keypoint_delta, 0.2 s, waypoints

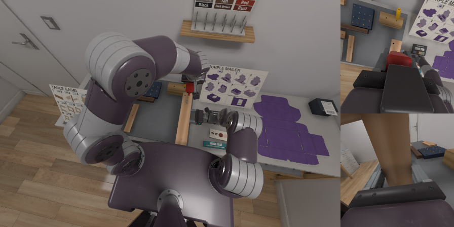R 100 806 413, -99 1 17, 17 0 99, 70. L 102 494 439, 6 88 47, 99 0 -13, 46. Base. Head 10 62. Camera 926, 0 88 47, 100 0 0

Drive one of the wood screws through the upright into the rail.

R500499500502500510498501490 L500505500490500501510500498 B500500500 E501500
